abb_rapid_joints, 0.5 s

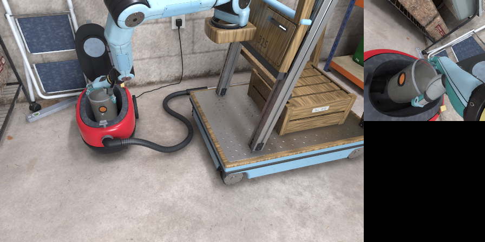R joints -27 80 -34 115 17 -38 35, 835 -183 269, 8 -26 -96, 89 -42 19, 96, tips 16 -10 122, 21 117 117, 4 114 120, -13 110 120, -28 108 99. Torso joints 261. Camera 710 889 989, -18 -74 -65, -97 24 0
MoveAbsJ [-27.4,79.7,-34.2,114.7,16.5,-37.6,35.0], vmax, fine, tool0;
g_MoveTo 96.0;
Set_thumb [15.7,-10.4,122.2];
Set_index [20.6,116.7,117.4];
Set_middle [4.0,114.0,120.3];
Set_ring [-12.5,110.1,120.4];
Set_little [-28.2,108.4,99.4];
Set_torso [261.2];

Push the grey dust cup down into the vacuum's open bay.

MoveAbsJ [-27.1,87.3,-32.8,108.5,20.4,-37.8,35.5], vmax, fine, tool0;
Set_thumb [11.7,17.6,124.2];
Set_index [20.6,88.7,125.4];
Set_middle [4.2,100.1,122.3];
Set_ring [-10.5,102.1,122.4];
Set_little [-28.3,109.0,98.6];
Set_torso [259.9];
